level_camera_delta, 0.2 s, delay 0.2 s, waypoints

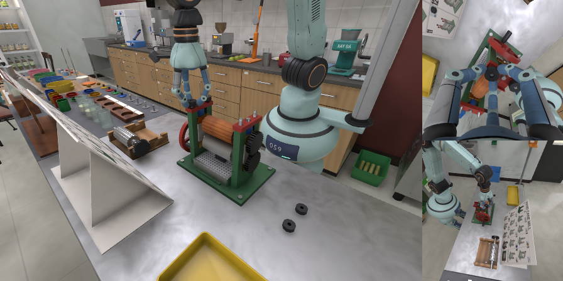R -59 195 537, 1 100 0, 62 -1 78, 25, tips 0 -21 147, 16 9 147, -18 11 147. Base. Camera 424, -1 52 85, 100 1 0

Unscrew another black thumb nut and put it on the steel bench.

R499500500499434500483t500511496i491495494m512492495 B500501500
